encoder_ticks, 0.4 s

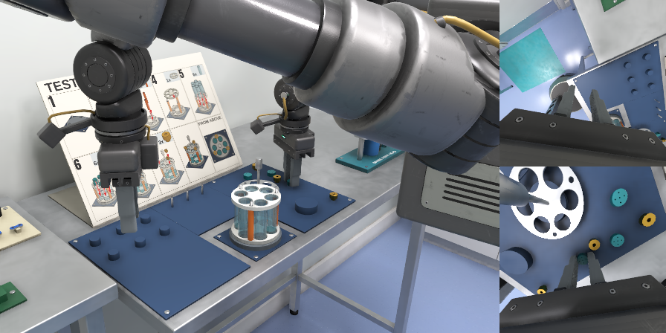R joints 98 21 -121 110 -61 -2 -61, 470 -171 0, 0 0 -100, 84 -54 0, 19. L joints 123 46 -125 121 -70 14 23, 451 330 145, 0 0 -100, 67 -74 0, 29. Torso joints 775. Base. Camera -13 726 492, 51 -76 -42, -83 -56 1
3168,2289,674,3300,1350,2028,1357,19,3448,2569,625,3427,1254,2208,2308,29,775,0,0,2048

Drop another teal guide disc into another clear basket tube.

3198,2286,695,3324,1329,2054,1403,16,3448,2570,625,3428,1254,2207,2308,29,775,0,0,2048
